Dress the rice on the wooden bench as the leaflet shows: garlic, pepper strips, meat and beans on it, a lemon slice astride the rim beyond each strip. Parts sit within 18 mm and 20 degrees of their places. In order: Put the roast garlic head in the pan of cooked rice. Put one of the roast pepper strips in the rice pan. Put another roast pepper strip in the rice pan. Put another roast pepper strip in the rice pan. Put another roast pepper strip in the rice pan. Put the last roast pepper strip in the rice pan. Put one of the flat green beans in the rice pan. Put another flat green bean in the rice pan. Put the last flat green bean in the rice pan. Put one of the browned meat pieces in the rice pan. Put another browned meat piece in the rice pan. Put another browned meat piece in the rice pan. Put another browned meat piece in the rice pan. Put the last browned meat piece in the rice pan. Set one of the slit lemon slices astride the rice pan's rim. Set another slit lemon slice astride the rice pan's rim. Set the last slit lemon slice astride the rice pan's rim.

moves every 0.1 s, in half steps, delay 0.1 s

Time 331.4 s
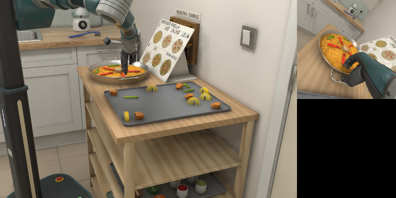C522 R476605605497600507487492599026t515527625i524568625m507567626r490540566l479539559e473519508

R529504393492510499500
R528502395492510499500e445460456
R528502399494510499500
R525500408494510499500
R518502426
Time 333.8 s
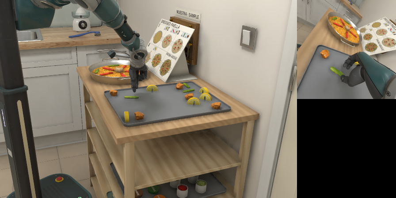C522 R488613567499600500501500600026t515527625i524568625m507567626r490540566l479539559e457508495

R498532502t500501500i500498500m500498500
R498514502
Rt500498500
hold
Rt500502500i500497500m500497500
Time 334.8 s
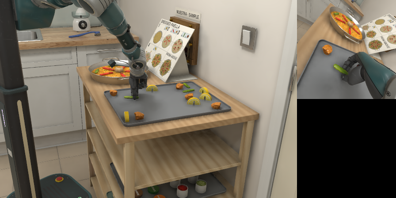C522 R488621567500600500501500600014t515531625i524560626m507560626r490540566l479539559e461512498

hold
Rt500506499i500497500m499496500r500500497l500500497
Rr500500497
Rm500497499l500500498
Rr500501498l500501498
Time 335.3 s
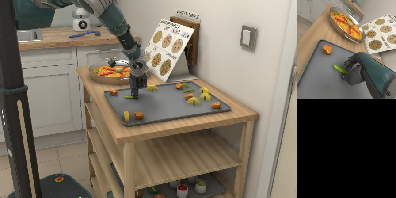C522 R488621567499600500501500600012t515532624i524560626m506559626r490540561l479539556e461512498

hold
R498490502
R498476502r499501499l500500499
R495450505500502500500
R490424511500504500500
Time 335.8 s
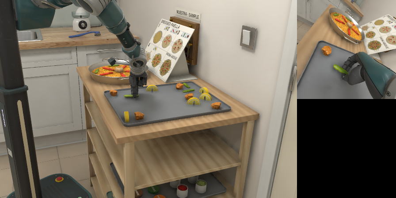C522 R488618567499600500501500600012t515532624i524560626m507559625r490542560l478540554e460511497

R479422533500506500500
R465442564498510500500
R454468585498510500500
R454484587500510500500
R457492581502510500500
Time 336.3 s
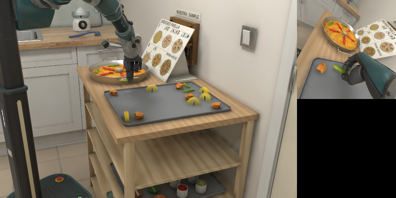C522 R481604579500600499508501600012t515532624i524560626m507559625r490542559l478540554e458503497

R454494583502510500500
R452496586502510500500
R449498592500512500500
R449500596500512500500
R446502600502514500500
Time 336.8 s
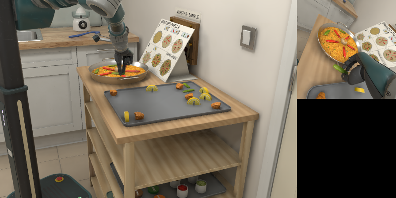C522 R470603600499600500516501599012t515532624i524560626m507559625r490542559l478540554e468514503

R446506600502514500500t501506499i499497499
R454524583500512500500e548576579
R470552554500508498500e530566565
R485564524500506498500e513546538
R489554505
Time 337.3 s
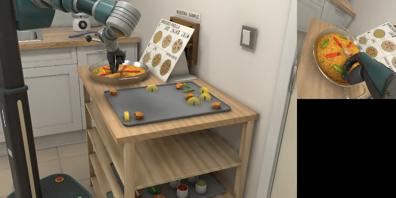C522 R460610620499600500525500597012t515532625i524560626m507559625r490542559l478540554e480533521

R494532499t501505498i500498499m499498500
R498514500
Rt501502500i500499500m500499500
Rt500500501i500499500m501500499
R498498498t500499500i500501500m501501499
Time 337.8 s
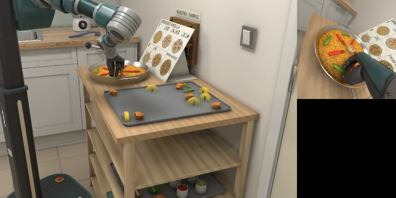C522 R459616620499600500526500597013t516532625i524560626m506560626r490542559l478540554e481537524

Rt500499500i500502500m500502500
Rt500499500m500502500
Rt500499500
Rt500498500i500503500m500503500r500500502l500500502
Ri500502500r500498503l500500503
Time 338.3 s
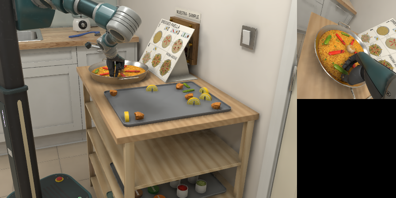C522 R460616619499600500526500597018t515530625i524563626m507562625r490542560l478540554e481537523

Rr500498504l500500503
Rr500498503
Rt500501500r500500502l500500502
Rr500500502
Rl501500501
Rt500500499r500500502
Rl501499501
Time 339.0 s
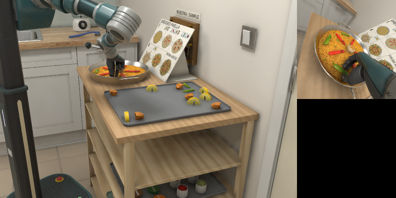C522 R460616619499600500525500597019t515530624i524564626m507564625r490540566l479540558e481537524

hold
hold
R496500499
hold
hold
R496500499
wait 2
R498478500
R500458500500502500500t500497500i500503500m500503500
R506444499500514500500
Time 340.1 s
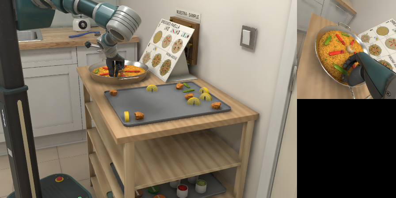C522 R459614619499600500526500597020t515529624i524564626m507564625r490540566l479539559e481537523

R515446494500526500500
R530458488500534500500
R543472484500538500500
R553488483500542500500
R553496481500542500500
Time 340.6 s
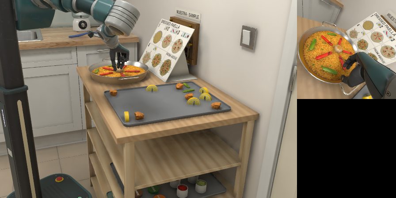C522 R467604617499600500549500587026t515526624i524567626m507567625r490540566l479539559e480532520

R555500481500542500500
R553500481498542498500
R553500481498542498500
R553500481500540500500
R555502481500540500500
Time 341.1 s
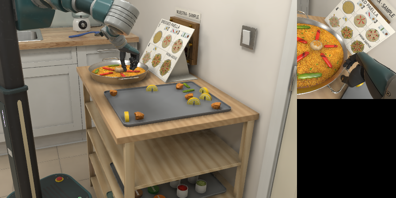C522 R482604612499600500579501561026t515526624i524567626m507567625r490540566l479539559e479530518

R553500481500540498500
R553502481500542498500
R553500481500542500500
R553500481500542500500
R553500481498540500500e508498513
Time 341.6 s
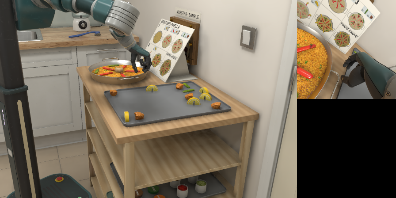C522 R495605607499600501594501533026t515526624i524567626m507567625r490540566l479539559e479531519

R553500481498540498500
R553500483500542500500
R553502481500542500500
R553500481500542500500
R553500481498540498500
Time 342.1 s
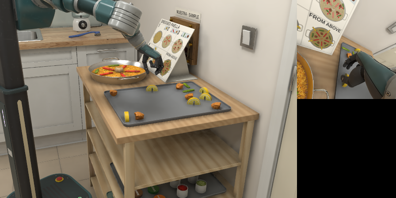C522 R509605602499600500600501498026t515526624i524567626m507567625r490540566l479539559e481532523

R553500481498540498500
R553500481500542500500
R553500481500542500500
R553500481500542500500
R553500481498540500500
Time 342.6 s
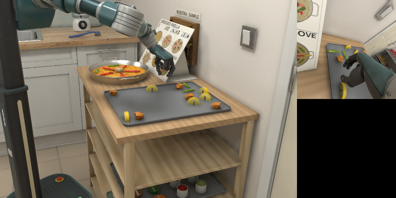C522 R524606598499600500593501463026t515526624i524567626m507567625r490540566l479539559e483535528

R553500481500540500500
R553500481500540498500
R553500481500542498500e513508536
R553500481498542500500
R553500481498542500500
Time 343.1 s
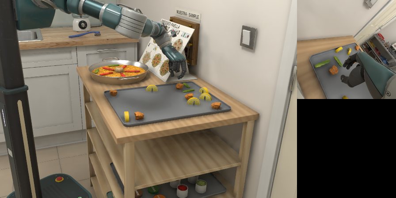C522 R538606593499600500574501432026t515526624i524567626m507567625r490540566l479539559e486538535

R551502481500540500500
R549500482500538498500
R543498484500534498500
R525498491498520500500
R508498497
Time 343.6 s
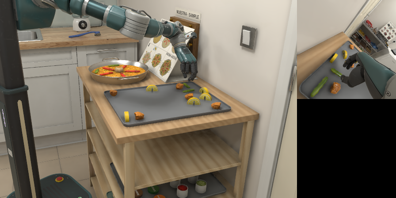C522 R551607589499600500548501412026t515526624i524567626m507567625r490540566l479539559e489541545

hold
R494498499500500498500
R496498499
hold
hold
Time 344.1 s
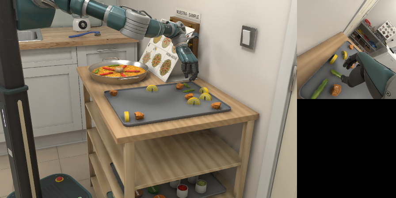C522 R551607589500600500547500412026t515526624i524567626m507567625r490540566l479539559e489541547

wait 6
R496520499
R496542499500502500500
R496560499
R498560500500502500500t500502500i500498500m500498500
R496548499t500504499i499497499m499498499r500501499
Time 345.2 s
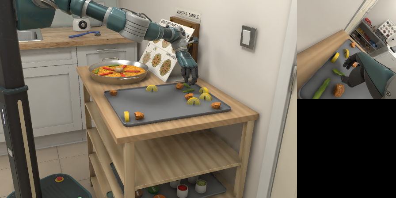C522 R551615589499600500546500411026t515526624i524567626m507567625r490540566l479539559e488545550

R496532497t500501500i500499500m500499500r500501500
R496514499t500502500i500498500m500499500r500500499
Rt500504500i500498500m500498500r500500497l500500498
Rt500504499
Rt500500501i500497500m500498500r500500501l500500501
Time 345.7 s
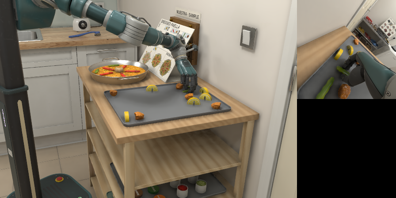C522 R551621588499600500546500411019t515530624i524564625m506565625r490540565l479539559e487547551

R498498500t500502501i500496500m500496500
Ri500496500m500496500
Rt500501500i500499500m500499500
Rt500506498i500498499m500499499r500500498l501500499
Rr500500497l501500497
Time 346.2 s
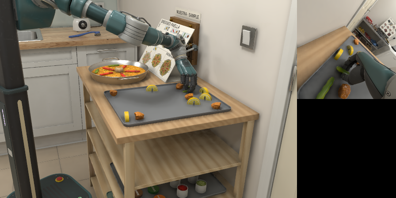C522 R551621589499600500546500411014t515532625i524560626m506561625r490540566l478539560e487547551

Ri499496499m500497499r500500497
Rr500500497l500500497
Rr500500497
Rt501505499l500501498
hold
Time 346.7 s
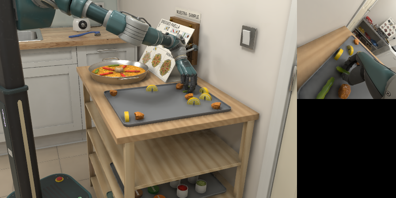C522 R551621589499600500546500411012t515533624i523560625m507561625r490540562l479539556e487547551

Rr500501499l500501498
R498488500
R498472500e505484495
R494446501500494498500i500497499r500501499e507472479
R485424506500484498500
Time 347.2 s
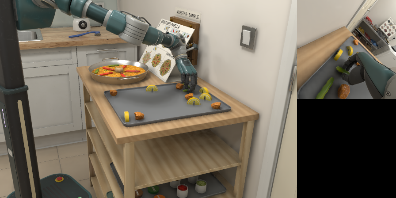C522 R551619588499600500546500411012t515533624i523560625m507561625r490541560l478541553e488546550

R466424513501472496500
R440444526499464494500
R420472540499460494500
R416488551499458496500
R423494560499458496500
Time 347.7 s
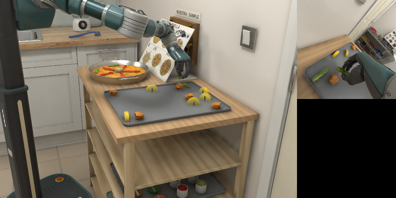C522 R541605593504600500566498425012t515533624i524559625m507561625r490541559l478541553e487539539

R430496569499458494500e501502506
R435496574499458494500e504504515
R437494576499458494500e505506521
R435496574499458496500
R435494574501460496500
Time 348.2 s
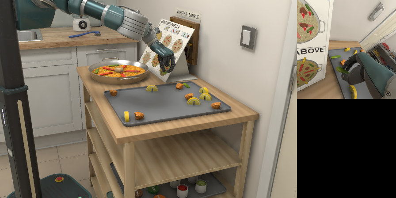C522 R523604612509600501590492457012t515533624i524559625m507561625r490541559l478541553e488541542

R435496574501460494500
R437496576499458494500
R439498576499458494500e505510537
R441498579499458494500
R441498579501458494500
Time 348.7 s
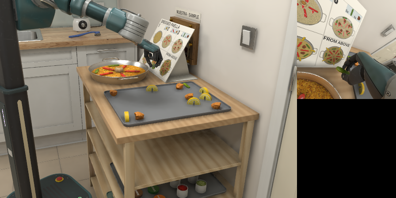C522 R509603629512599503599488487012t515533624i524559625m507561625r490541559l478541553e488544549

R443498579501458496500
R443498579499458496500
R443500579499460494500e502508547
R443502579499460494500e501504549
R445506579501458494500e500506546
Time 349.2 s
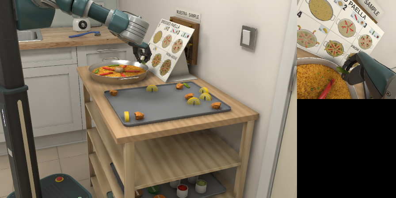C522 R495603649515599508596484523012t515533624i524559625m507561625r490541559l478541553e488548560

R454522570501460494500e495512538
R468546556501464496500e493518525
R485558536501474496500e490520513
R498554518500486498500e491518507
R501534506
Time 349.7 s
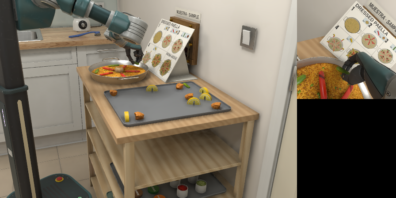C522 R486611665516598512583480552012t515533624i524559625m507561625r490541559l478541553e487551570

R500516500
Rt501503500i500499500m500499500
R500498500t501500500i500499500m500499500
Rt500499500i500501500m500501500
Rt500498500i500502500m500502500
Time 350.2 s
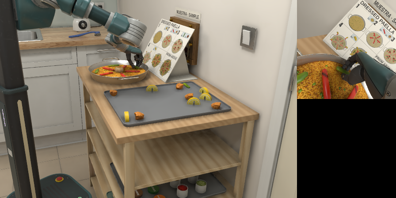C522 R487616665516598513582480553013t515532625i524560626m507561625r490541559l478541553e486553570

Rt500498500i500503500m500503500
hold
Ri500502500r500500502l500500502
Rr500498503l500500503
Ri500501500r500498504l500500503
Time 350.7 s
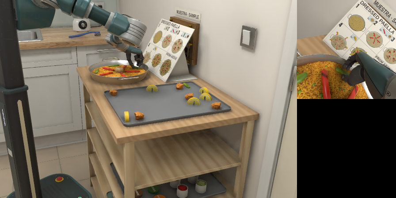C522 R487615666516598513582480553019t515529625i524563625m507564625r490541560l478540554e486552570

hold
Rr500500502l500500502
Rr500500502
hold
R496496499r500501502l501499502
R494480497
R493460491t500498500i500502500m500503500
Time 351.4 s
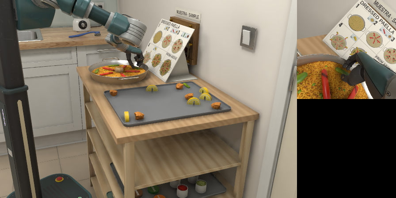C522 R487615666516598513582480553019t515529625i524564626m507564625r490540565l478540558e486552570

R502442472498504502500t500497500i500503500m500504500
R515440448497506504500
R539458423497508506500e515456423
R555484407497510506500e509456408
R562500400495510505500e501458403
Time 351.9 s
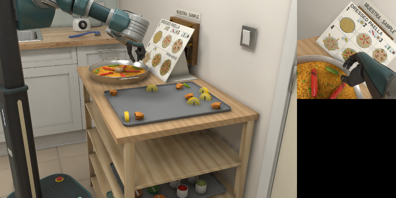C522 R490604656514598511584482551025t515527625i524567626m507568625r490540566l479539559e489546560

R562504399495510507500e493462404
R562504401495510507500e488460408
R564504402497510506500
R564504400497510506500
R566504400497510506500
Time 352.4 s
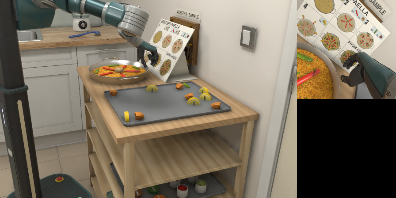C522 R506605631509599507589489543026t515526625i524567626m507568625r490540566l479539559e488536537

R572504405495510505500
R578504416495510505500
R594502436495510507500
R605502458497510508500
R610500481497510506500e515494524
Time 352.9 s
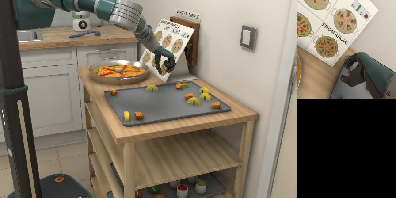C522 R528606608503600502594496535026t515526625i524567626m507568625r490540566l479539559e483528524

R603498496497510504500e521502539
R584496505497508504500
R558498504497506504500
R530498502
hold
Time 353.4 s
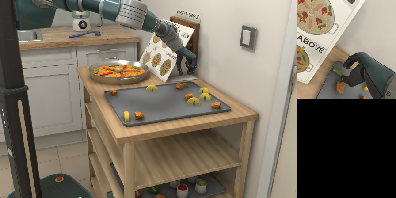C522 R549607607499600500596501529026t515526625i524567626m507568625r490540566l479539559e487529531

hold
hold
hold
hold
hold
R496520499
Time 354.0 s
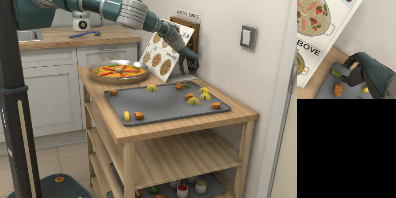C522 R551607607499600500596501529026t515526625i524567626m507568625r490540566l479539559e487529532

R496544499
R496562499
R498560500500500498500t500502500i500498500m500498500
R496550499
R496534499
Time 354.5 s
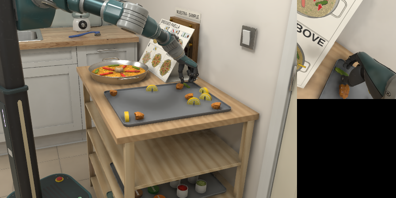C522 R551618607499600500596501529024t515527625i524566626m507567625r490540566l479539559e487534535

hold
R498504500
hold
Rt500505500i500494500m500495500
hold
